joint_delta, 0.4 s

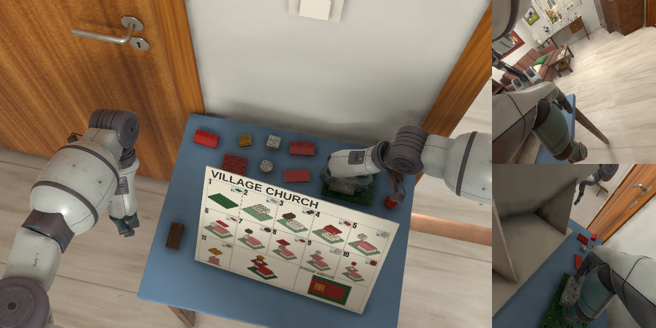R joints 118 63 -103 112 88 -39 -12, 674 -209 38, 0 -1 -100, 52 85 -1, 36, tips 21 19 153, 21 95 154, 9 55 79. L joints 127 40 -110 77 113 -107 -154, 735 319 85, 0 0 -100, 99 -15 0, 50, tips 22 -10 154, 21 -106 155, 8 -54 93. Torso joints 331. Base. Camera 227 138 1449, 37 -8 -93, -28 -96 -2

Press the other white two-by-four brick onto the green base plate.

R491496498493499507495485t504538491i506464490m500500500 L499498500497500499498500t500500500i500500500m500500500 B500500500
